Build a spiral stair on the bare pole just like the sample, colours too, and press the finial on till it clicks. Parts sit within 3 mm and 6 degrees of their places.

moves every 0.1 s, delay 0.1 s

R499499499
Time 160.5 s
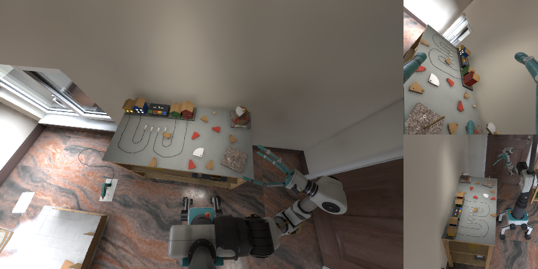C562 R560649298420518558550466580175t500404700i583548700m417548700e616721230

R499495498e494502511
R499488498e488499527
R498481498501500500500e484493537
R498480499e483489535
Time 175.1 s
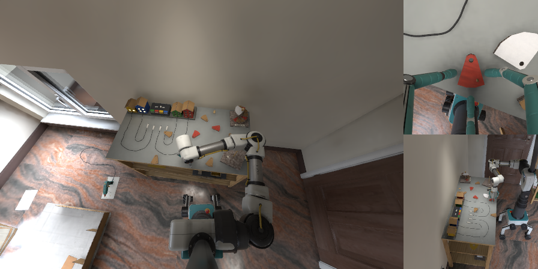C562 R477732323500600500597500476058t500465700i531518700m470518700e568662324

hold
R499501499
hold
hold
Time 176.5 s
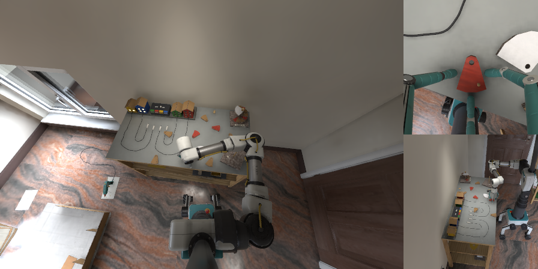C562 R477736323500600500597500476058t500465700i531518699m469518700e568664324

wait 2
R500498499t500504500i497498500m504498500
R500498500500501500500t500510500i492495500m508495500
R500498500t500503499i497498499m503498499
Rt500507498i491495498m509495498
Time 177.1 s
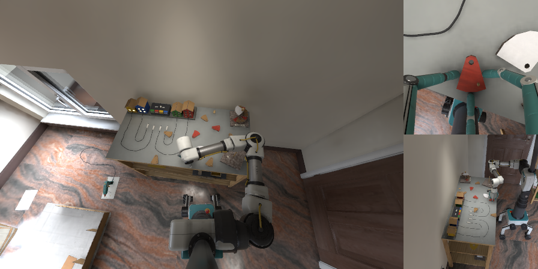C562 R477736323500600500597500476045t500471700i526515699m475514700e568664324

Rt500511497i486492496m513492496
Rt500512498i486492497m513492497
Ri488491497m511494497
hold
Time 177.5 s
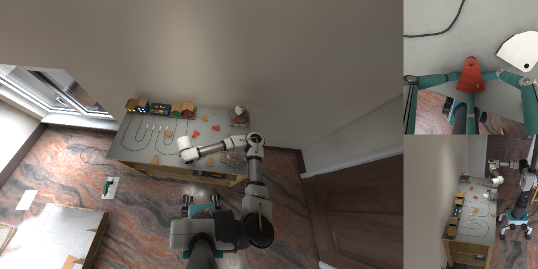C562 R477736323500600500597500475039t500473699i523515699m479512698e569664324

Rt500509498
R499497499m510494497
R499489499
R501479499501501500500
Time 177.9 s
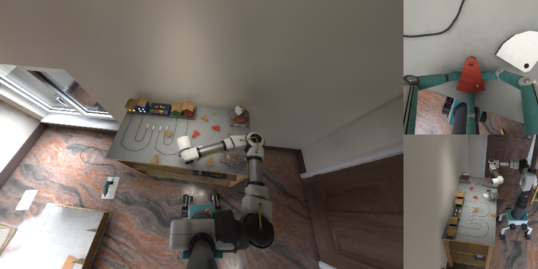C562 R477735323500600500597500475039t500473699i523514699m479512698e569664324

R511468498501507500500
R523462497500515500500
R539459496500525500500
R550459495499533500500
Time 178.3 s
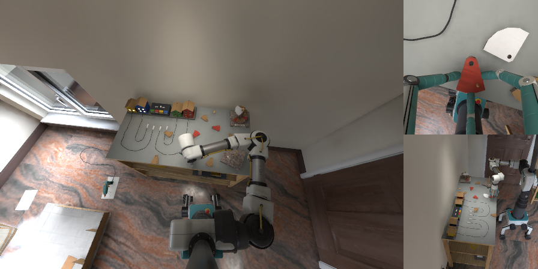C562 R482725322500600500594500465039t500473699i523514699m479512698e572659324

R556459495500538500500i488490496
R558460495499539499500
R558461495499539499500e557473471
R559463495499540499500
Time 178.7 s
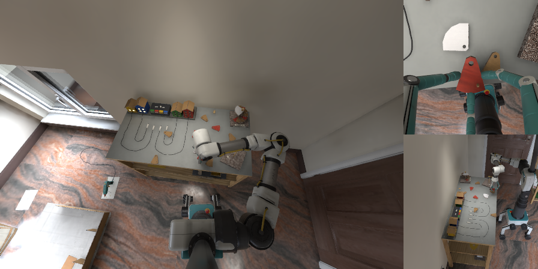C562 R502711321499600500569501428039t500473699i524514699m479512698e590651317

R559467494500540499500
R560472494499539499500
R562479494499537499500
R563485495499536499500
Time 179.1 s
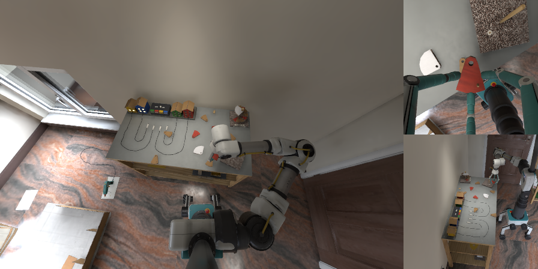C562 R523700320499600501527501404039t500473699i524514699m479512698e610643305

R558492495500532499500
R549497495500528499500
R534501496500520499500
R521502497499512499500
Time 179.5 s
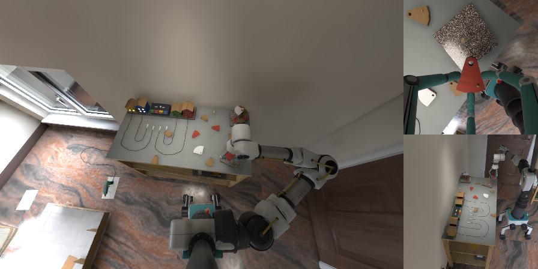C562 R543697318499600501489500401039t500473699i524514699m479512698e625643288

R509502498e508500488
hold
hold
hold
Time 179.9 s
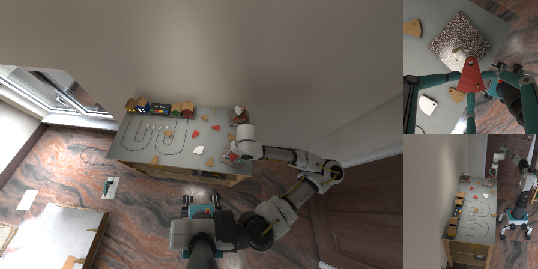C562 R547698318500600500482500402039t500473699i524514699m479512698e629644283

R500500506
R501501512
R502502518501499500500
R502502520
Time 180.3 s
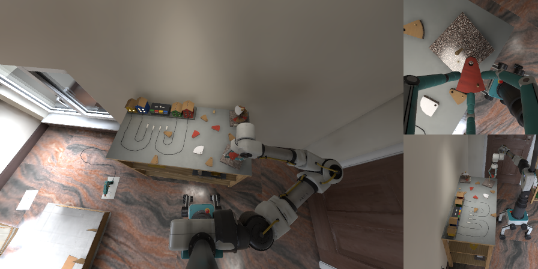C562 R547699321500600500482500402039t500473699i524514699m479512698e628644284

R502502517
R501501513500499500500i488489496
R500502507
R500502502
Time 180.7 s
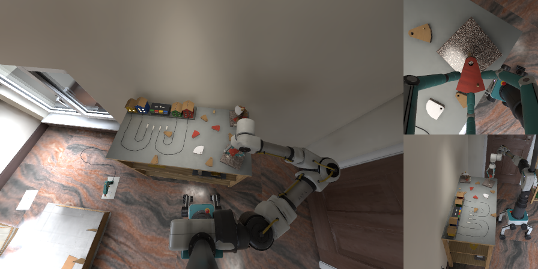C562 R548700326500600500483500401039t500473699i524513699m479512698e628645285

R499503500
R499503499
R499504499
R499504499
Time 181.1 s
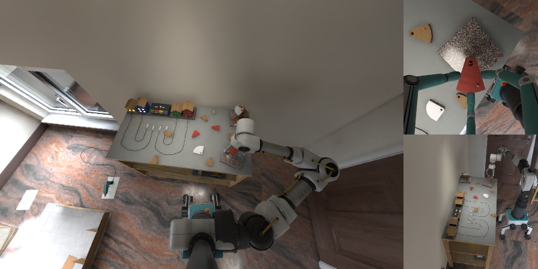C562 R548701327500600500484500401039t500473699i524513699m480512698e628646285

Ri487490496m508494498
hold
R499500499
hold
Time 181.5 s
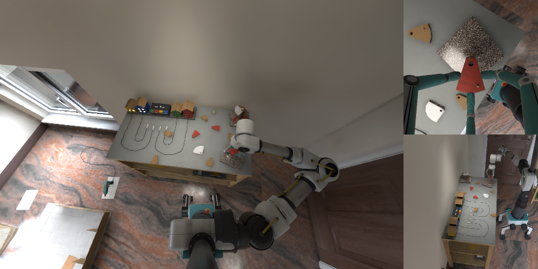C562 R548702327500600500484500401039t500473699i524513699m479512699e628646285

hold
R499511498
R500523498500500501500
R500539498
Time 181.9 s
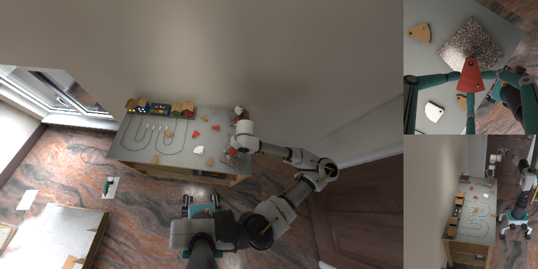C562 R548705327500600500484500401039t500473699i524513699m479512699e628647285

R499546499e505519493
R499548499
R499542499
R499531498
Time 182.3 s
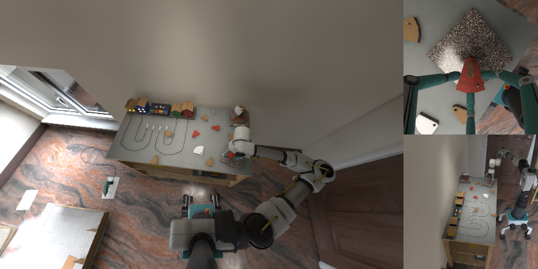C562 R548720327499600499484499401039t500473699i524513699m479512699e629653283

R499521498
R499513499
R499509499
R499507499
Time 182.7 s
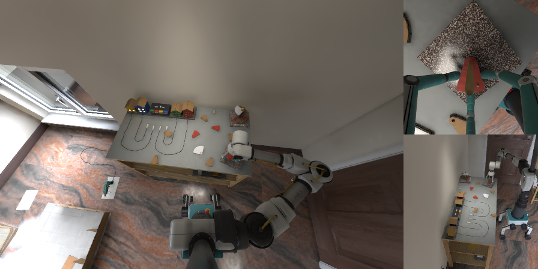C562 R548728327499600500484500401039t500473699i524513699m479512699e629657283

R499507499
R499506499
R499506499
hold
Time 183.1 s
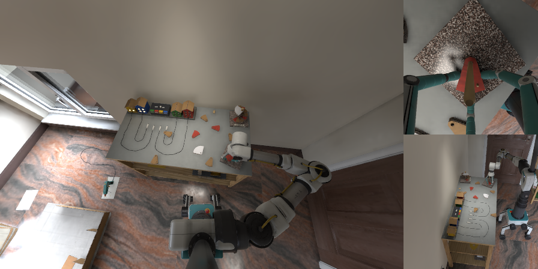C562 R548731327499600500484500401039t500473699i524513699m479512699e629659283

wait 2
R499500499
R499499499t500507498i491493497m506496498
Rt500503499i497498499m502499499
Rt500499500i501500500m499500500
Rt500499500i501501500m499501500
Rt500498500i501501500m498501500
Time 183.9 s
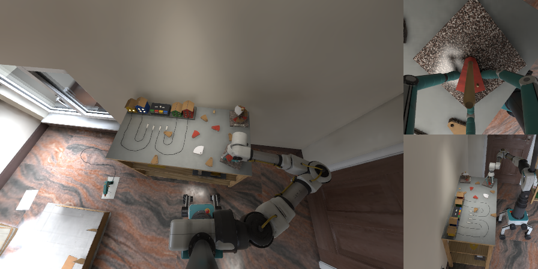C562 R548731327499600500484500401043t500471699i525514699m478513698e629659283

Rt500498500i502501500m498501500
Rt500497500i503501500m498501500
Rt500499500i503502500m498501500
R499497499t500498500i504502500m497502500
R499488499t500497501i505503501m495503501
R499475499i503502501m495503501
R499459500t500498500
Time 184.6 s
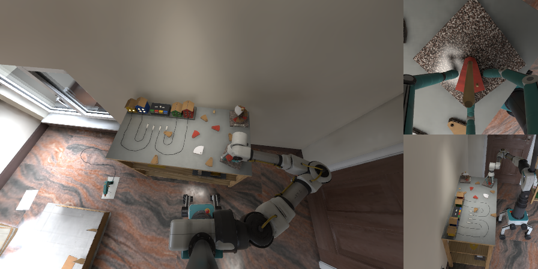C562 R548730327499600500484500401053t500467699i530517699m473516699e629659283

R499446500i499500500e501476500
R499435499e500472501
R495431498500498500500e495468505
R476445493499489500500
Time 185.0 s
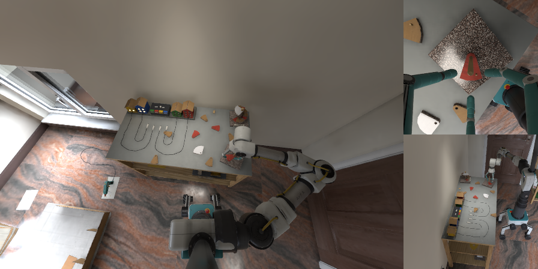C562 R548714327499600500484500401057t500465699i531518699m470517699e629651283

R456466488499479500500
R442498484500469499500
R439521484500465499500
R444541484500463499500
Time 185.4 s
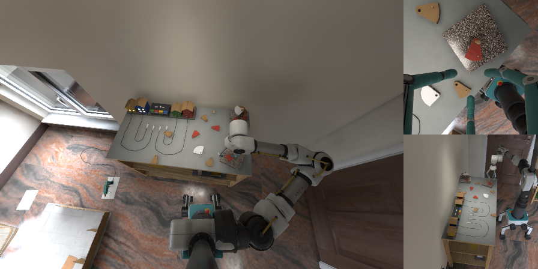C562 R536700324499600500504500400057t500465699i531517699m470517699e621644293

R450550487500464500500e468527531
R459551488501468500500
R467545490501473501500
R478535493501482501500
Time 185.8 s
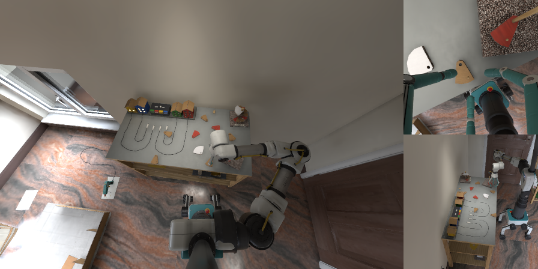C562 R519716319500600500546499411057t500465699i531517699m470517699e608652306

R488525496
R495514498
R498506498500499500500
hold
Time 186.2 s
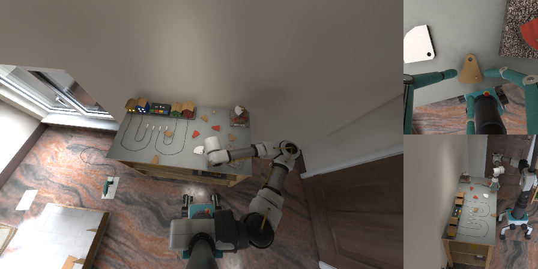C562 R513727318500600500560500420057t500465699i531517699m470517699e604659309

R499499499500500500500
hold
R499499499
R499505500
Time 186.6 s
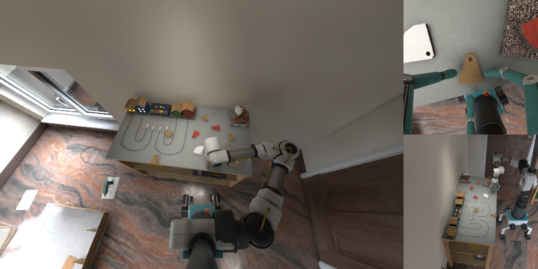C562 R513727317500600500560500420057t500465699i531517699m470517699e604659309

R499511500
R499517500
R500518499t500502500i498499500m502499500
R500516499t500508500i493496500m507496500
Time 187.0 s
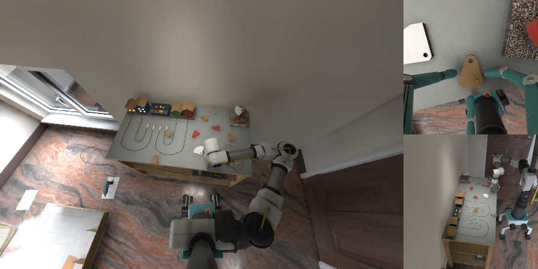C562 R513731318500600500560500420057t500465699i530517699m470517699e604661309

R500512499t500501500i498499500m502499500
R499507499t500505499i493496498m507496498
R499503499t500502500i498499500m502499500
Rt500504501i497498501m503498501
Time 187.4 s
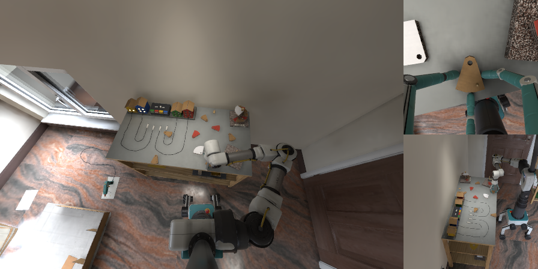C562 R513736318500600500560500420044t500470699i524514698m477513698e604665308

Rt500500501i500499500m500500501
R499500499t500504499i493496498m506497498
Rt500508497i488493496m511494496
Rt500510497i487492496m512493496
R499497500
R499487499
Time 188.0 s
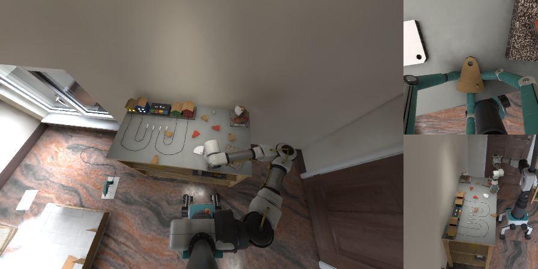C562 R513736318500600500560500420040t500472699i523514699m479512698e604665308

R501475499
R509460500500502500500m510494497
R519450500500504500500
R530441501500506500500
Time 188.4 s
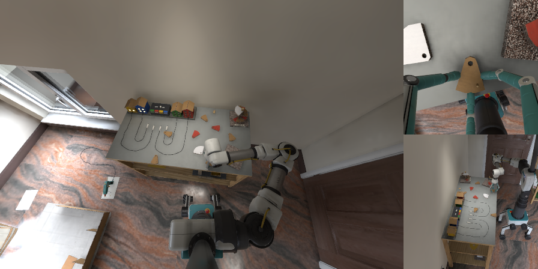C562 R514729318500600500560500420040t500473699i523514699m479512698e605661308

R538438501500508500500e533462472
R545440502500509499500
R550446502500509499500
R553462502499508499500
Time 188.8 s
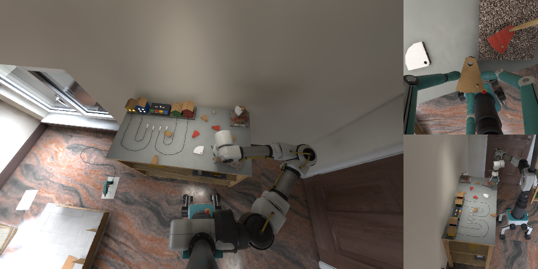C562 R527708319499600501552501415040t500473699i523514699m479512698e616648300

R551478502499506499500
R541492501499504499500
R528499500500503499500
R514501500
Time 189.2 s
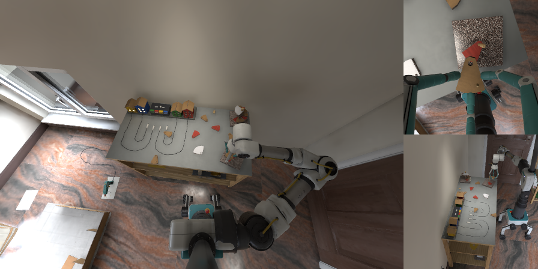C562 R544699320500600500545500411040t500473699i523514699m479512698e627645286

Ri488491497m510495498
hold
hold
hold
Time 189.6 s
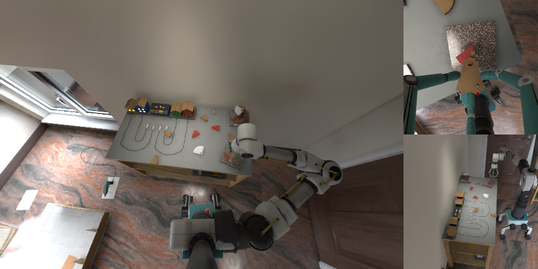C562 R548699320500600500544500410040t500473699i523513699m479512699e629646283

R503500502
R507501504
R509501505
R508500504
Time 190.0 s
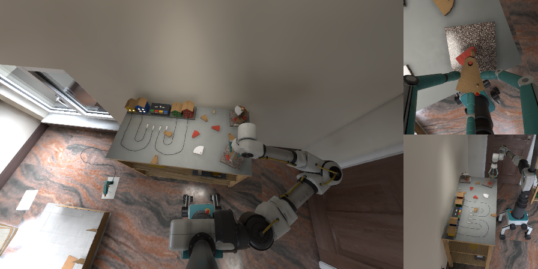C562 R549699321500600500544500410040t500473699i523513699m479513699e630646282

R504501503500499500500
R501502501
R500503500
R499503499
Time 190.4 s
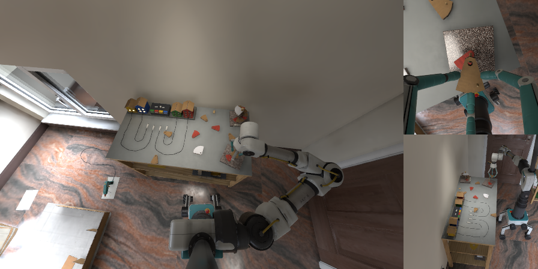C562 R552700322500600500544500410040t500473699i523513699m479513699e631647281

R499504499
R499504499
R499503499
Ri487491496
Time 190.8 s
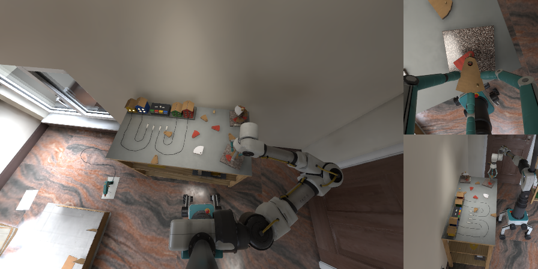C562 R552702322500600500545500410040t500473699i523513699m479513699e631648280

hold
hold
R499508499500501500500
R499520499e504506494
R499536498
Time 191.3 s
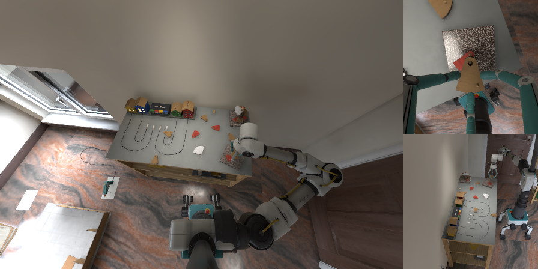C562 R552703322500600500544500410040t500472699i523513699m479513699e631648280

R499545499
R499543499
R499535499
R499525498
